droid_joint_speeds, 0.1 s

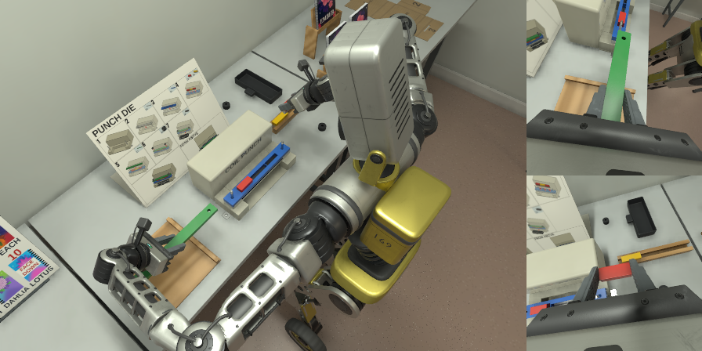R joints 111 48 -99 140 -119 87 92, 413 -149 1032, 68 -2 -73, 1 -100 4, 53. L joints 51 95 -60 93 -41 82 -95, 343 395 957, 3 -72 -69, -100 -5 0, 30. Torso joints 383. Base. Camera -95 520 1863, 38 -41 -83, -74 -68 0

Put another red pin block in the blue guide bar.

[0.08, -1.00, 0.13, -0.07, 0.04, 0.42, 0.80, 0.61, 0.01, -0.01, 0.01, -0.01, 0.00, 0.02, 0.02, 1.00, -0.008, 0.000, 0.000, 0.00]
